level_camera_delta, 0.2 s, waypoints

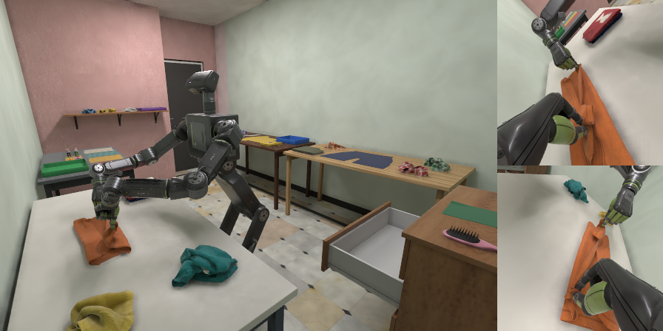R -737 550 1137, -1 100 0, 53 1 -85, 0, tips 16 40 123, 17 54 124, 6 45 63, -10 43 56, -22 41 51. L -577 503 900, -9 99 -7, 69 1 -73, 0, tips 15 -40 125, 16 -55 126, 6 -45 62, -10 -42 56, -22 -41 51. Base. Camera 1370, -1 27 96, 100 2 0

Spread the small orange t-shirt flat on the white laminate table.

R509501507498500502501t504533483i506469481m500500500r500500500l501499501 L517498514502501499501t506459476i510542474m500500501r500500500l501501501 B499500500
